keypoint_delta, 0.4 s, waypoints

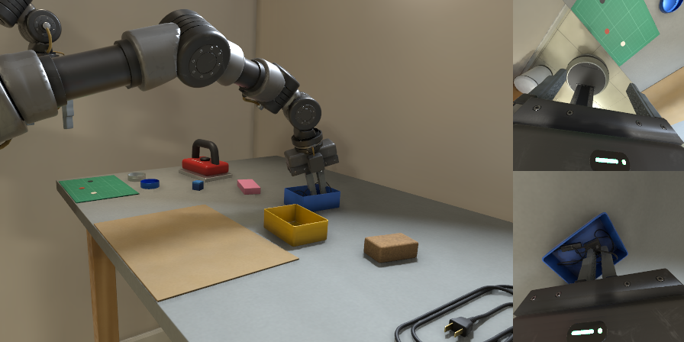R 154 270 932, 26 94 19, 95 -29 12, 11. L -480 120 953, 0 100 0, 93 0 -37, 110. Camera 1153, 1 23 97, 100 -3 0

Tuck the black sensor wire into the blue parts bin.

R495480495500500500500500500 L501500500
